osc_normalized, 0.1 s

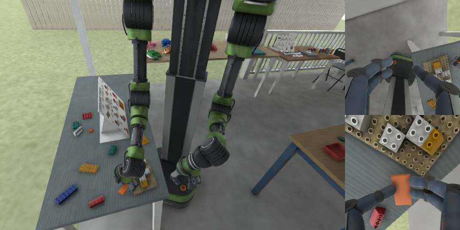R 487 -162 43, 1 2 -100, 27 96 2, 21, tips 0 -19 129, 12 19 130, -12 19 130. L 485 116 221, 0 0 -100, 18 -98 0, 37, tips 0 28 145, 12 -27 147, -12 -27 147. Base. Camera 844 95 879, -75 -13 -65, -23 97 8

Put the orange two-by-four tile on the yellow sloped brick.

[-0.001, 0.012, 0.000, 0.000, -0.004, -0.190, 0.93, 0.000, 0.000, 0.000, 0.000, 0.000, 0.000, 0.000, 0.000, 0.000, 0.000, 0.000, 0.000, 0.000, 0.000, 0.000, 0.41, 0.000, 0.000, 0.000, 0.000, 0.000, 0.000, 0.000, 0.000, 0.000, 0.000, 0.000, 0.000]
